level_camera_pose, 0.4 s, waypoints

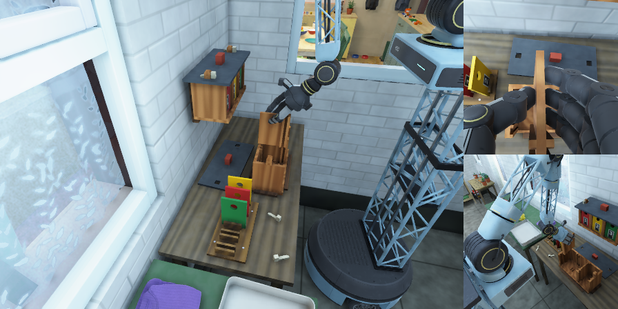R 173 557 977, -59 78 21, 28 -5 96, 3, tips 0 -16 175, 30 10 178, 0 10 178, -30 11 178. Base. Camera 923, 0 61 79, 100 0 0
R543639494441578521528495596003t500500500i500500500m500500500r500500500 B500500500

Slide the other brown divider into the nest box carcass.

R548650505441578521528495596000t500526486i500487494m500486494r500486494
